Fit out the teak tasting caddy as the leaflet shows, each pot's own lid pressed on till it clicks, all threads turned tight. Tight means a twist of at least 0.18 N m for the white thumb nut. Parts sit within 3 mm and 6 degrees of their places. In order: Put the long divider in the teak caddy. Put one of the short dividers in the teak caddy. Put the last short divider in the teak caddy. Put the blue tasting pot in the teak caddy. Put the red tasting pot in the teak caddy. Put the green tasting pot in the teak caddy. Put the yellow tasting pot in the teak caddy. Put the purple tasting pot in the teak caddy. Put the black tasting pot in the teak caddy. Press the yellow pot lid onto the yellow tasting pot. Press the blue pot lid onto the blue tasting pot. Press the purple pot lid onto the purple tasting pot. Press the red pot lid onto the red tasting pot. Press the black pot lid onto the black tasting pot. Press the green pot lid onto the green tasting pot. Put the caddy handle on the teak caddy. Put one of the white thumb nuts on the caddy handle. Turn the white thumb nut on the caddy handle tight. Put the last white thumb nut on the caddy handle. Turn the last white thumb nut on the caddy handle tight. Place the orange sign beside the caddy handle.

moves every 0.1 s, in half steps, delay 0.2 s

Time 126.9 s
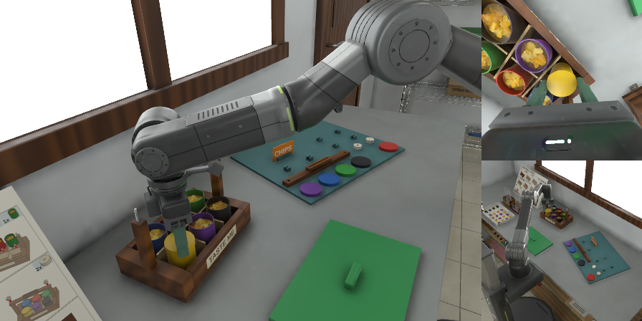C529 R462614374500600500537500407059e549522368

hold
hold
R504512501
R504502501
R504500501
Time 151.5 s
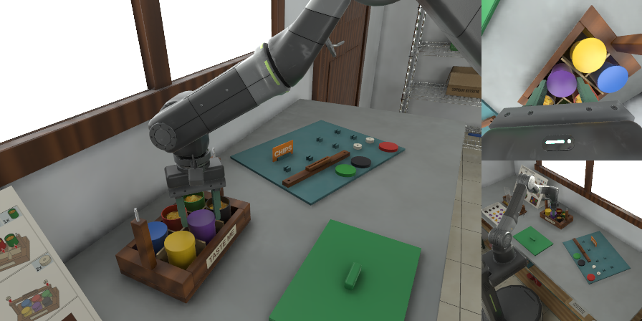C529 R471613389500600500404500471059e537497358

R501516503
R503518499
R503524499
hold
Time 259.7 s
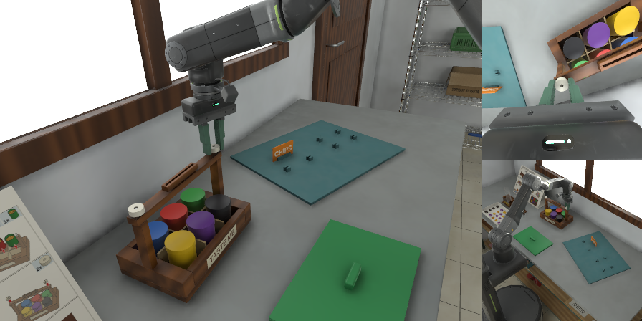C529 R478588422500600500412500453026e547490374

R501498496500618500500
R501498496500618500500
R501498496500616500500
R501498496500616500500
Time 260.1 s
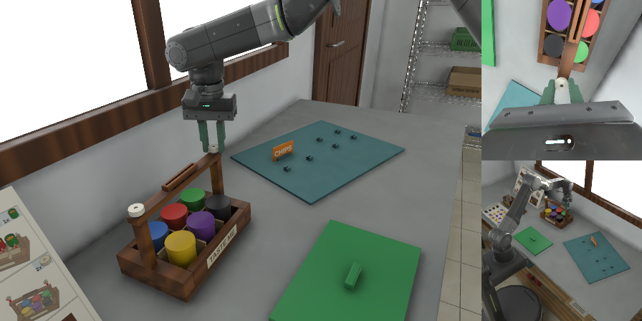C529 R478588422500600500404500528026e547490374

R501498498500618500510
R501498498498618499509
R501498498498610499500
R501498498500568500500
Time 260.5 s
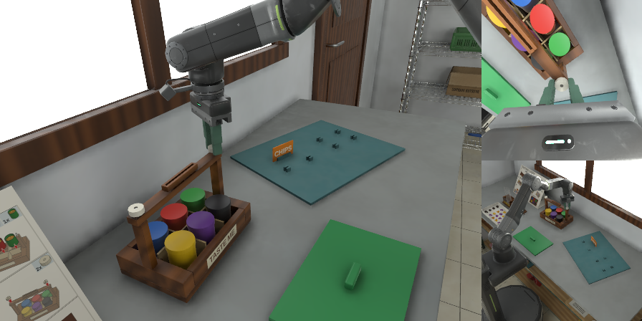C529 R478588422500600500460499592026e547490374

R503500499500524500500
hold
hold
hold
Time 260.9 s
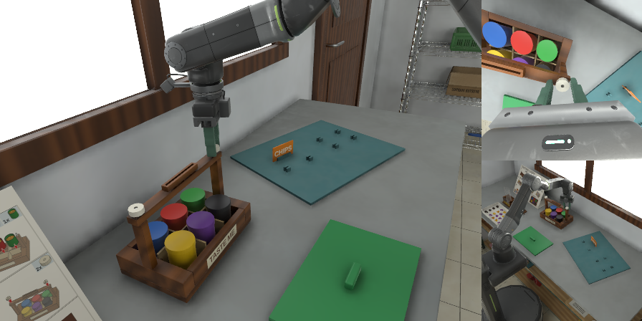C529 R478588421500600500511500599035e547491374

hold
R503498499500452500500
R503498499500402500500
R502498501500384500500
R502498501500384500500
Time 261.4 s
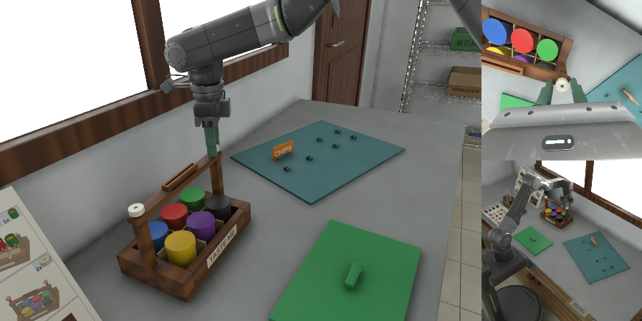C529 R478588422500600500498500600035e547491374

R503498499500384500500
R503498499499382502500
R503498499499382502500
R502498501500382500500
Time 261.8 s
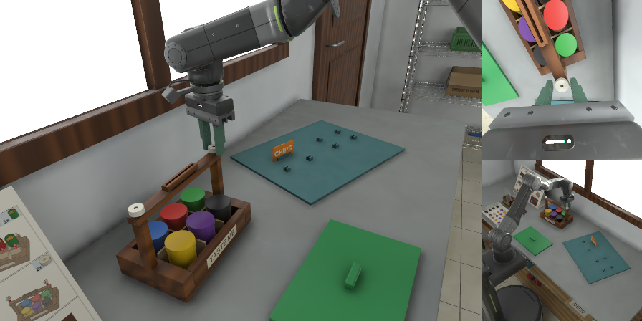C529 R478588422500600500416500554035e547491374

R500498500500382500500
R501498498500384500500
R503498499500384500500
R503498499500382500500
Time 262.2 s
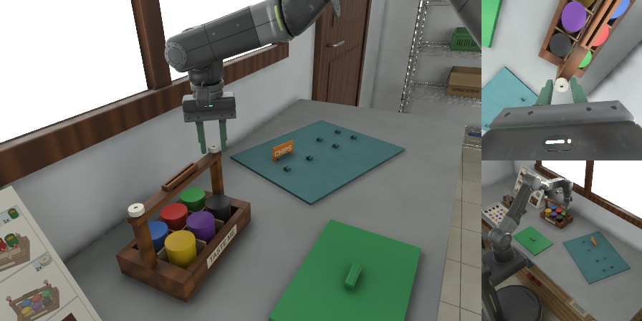C529 R477588422500600500402500480035e547491374

R502498501500382500500
R502498501500384500500
R503498499500384500500
R503498499500382500500
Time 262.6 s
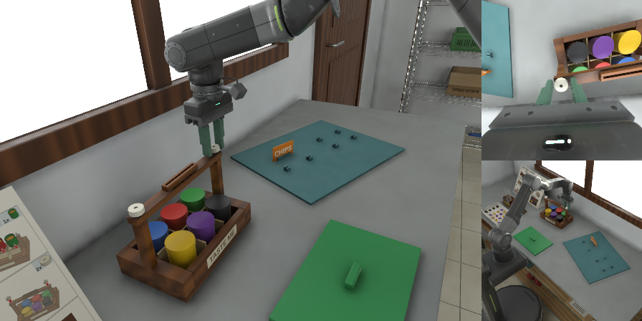C529 R477588422500600500463500407035e547491374

R503498499500382500500
R503500499500382500500
R503500499500382500500
R502498501500384500500
